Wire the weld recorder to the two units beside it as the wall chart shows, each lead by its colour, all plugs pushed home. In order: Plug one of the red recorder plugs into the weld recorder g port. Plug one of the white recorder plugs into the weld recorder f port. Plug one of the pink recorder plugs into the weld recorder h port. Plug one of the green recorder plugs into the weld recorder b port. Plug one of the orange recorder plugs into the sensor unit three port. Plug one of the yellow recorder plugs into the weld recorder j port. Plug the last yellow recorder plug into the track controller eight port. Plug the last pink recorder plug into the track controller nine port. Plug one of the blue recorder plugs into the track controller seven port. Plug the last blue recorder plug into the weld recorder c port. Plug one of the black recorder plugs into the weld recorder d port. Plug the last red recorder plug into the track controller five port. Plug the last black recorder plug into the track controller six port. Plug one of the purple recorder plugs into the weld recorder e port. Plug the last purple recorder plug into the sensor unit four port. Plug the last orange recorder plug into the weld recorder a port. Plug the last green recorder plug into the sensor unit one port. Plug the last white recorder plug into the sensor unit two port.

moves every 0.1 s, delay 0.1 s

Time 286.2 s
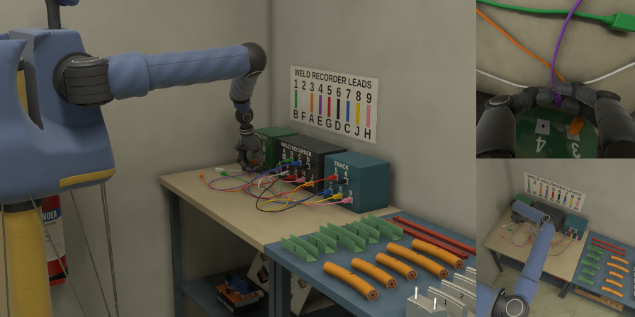C515 R513680870515598515429500570006t500486659i515507660m485522659e505548758

hold
hold
R498497499
R498491499e495494507
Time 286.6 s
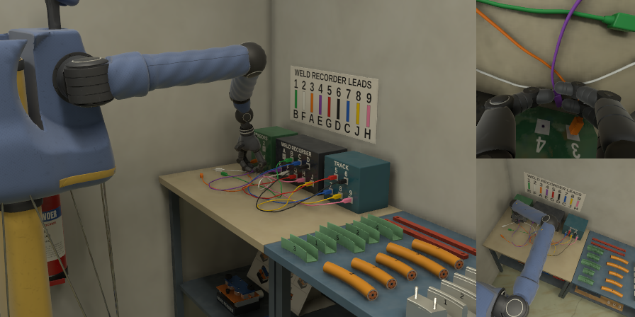C515 R513680870515598515429500570006t500486658i515507660m485522658e505548759

R497486499t500502499e496491505
R496483499i500498499e497489503
R494482497t500502499m500497500
R492481495i500497499
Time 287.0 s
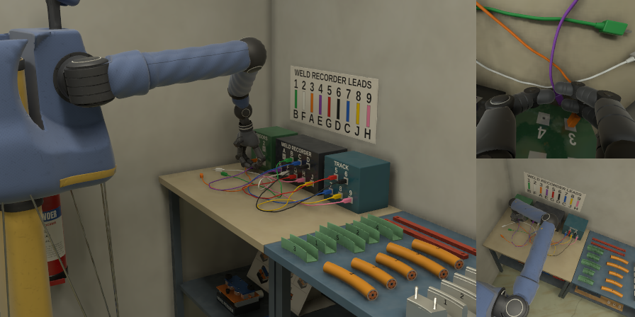C515 R512674869516598514429501570004t500488657i515507660m485521659e505544758

R490483495t500503499i500496498m500498500
R490485496t500504498m500498499
R492491497t500505498i500496498m500498500
R496496499i500495497m500497499
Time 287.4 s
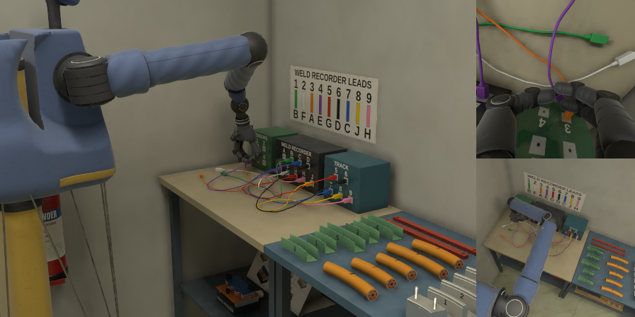C515 R509668867516598514429502570002t500488658i515506660m485518658e506539757

Rt500505497
Rt500506496i500494497m500497499
Rt500506496
R498499499500501500500t500507496i500494498m500498500
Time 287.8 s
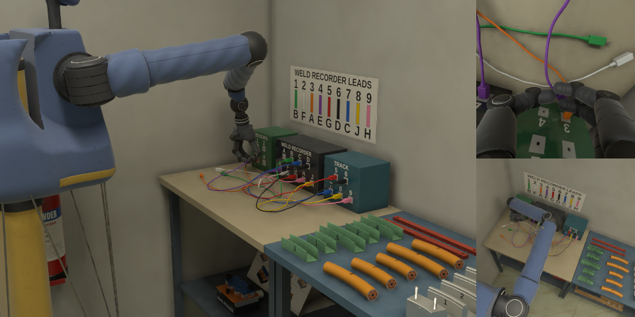C515 R509668867516598513429502570000t500489658i515505659m485515658e506539757

R492499497500504500500i500493498
R485499495499507501500t500508495i500492497m500498499
R477500492499511501500m500498499
R474501491499513501500i500491496m500497499
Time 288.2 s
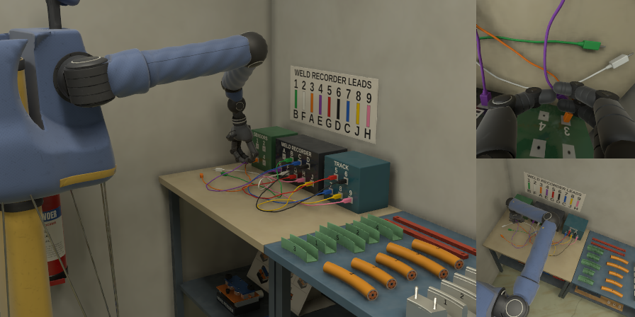C515 R505668865516598512434502575000t500490658i515505660m485513657e506539757

R474504490499514501500t500510494i500490496e497507506
R477507491499513501500t500511493i500490495m500497499
R479511493499512501500i500489495
R483515494499512501500t500512492i500488494m500497499
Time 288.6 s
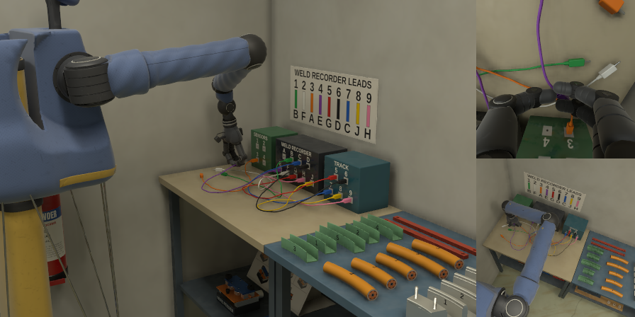C515 R495671861517598508449501586000t500490659i515505660m485510656e505541758

R488515496499509501500t500513492
R492513497499506501500t500513491i500487493m500497499
R496511498t500514491
R498510499t500513490m500498500
